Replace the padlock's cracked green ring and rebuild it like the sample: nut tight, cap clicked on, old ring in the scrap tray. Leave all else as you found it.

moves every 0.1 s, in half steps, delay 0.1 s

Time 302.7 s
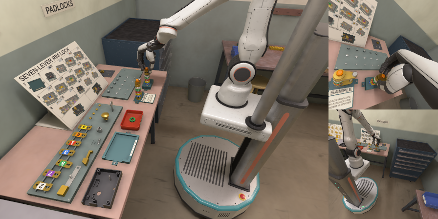C541 R476626483498600502428497569029t521541677i533591678m509592678r486557594l469556585e589508436

Rt500505500i500495500m500495500
hold
Rt500505500i500495500m500495500
Rt500503499i500499499m500500499
Rt500507498i499498499m500499499r500500497l501500497
Rt501511496i499496498m500497498r500500496l501501496
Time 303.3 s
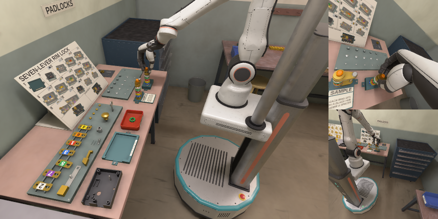C541 R476626483498600502428497569021t522545677i534587678m509588678r486557594l469556584e589508436

R502500500500504500500t501510497m500496498r500500496
R502500500500510500500i499494498m500495498r500500496l501501496
R500498500500532500500i499494499r500500496
R500498500500558500500t501509498r500501496l501501497
R498500498500578500500r500501496l500501497
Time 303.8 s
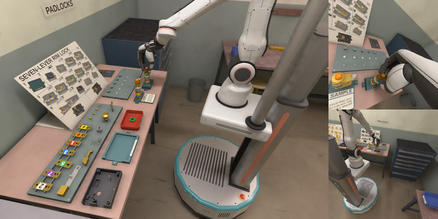C541 R476626483498600502441497581019t522546676i533587678m509587677r486557587l470557578e585508436

R498500498500586500500
R498500500500590498500r499501496l500501497
R500500500500598498500
R500500500500602498500t501510497m500496499r500501497l500501497
R500500500499602496500
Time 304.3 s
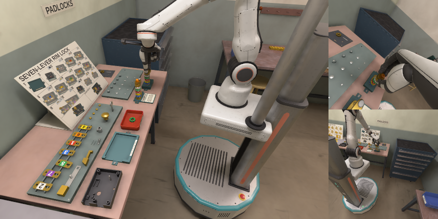C541 R476626483499600503523497597020t521546676i533587678m509587677r486559581l469559574e561514438

R500500500497602496500r500502498
R500500502498602498500
R500500502498602498500
R500502502498604500500
R500502502498604500500
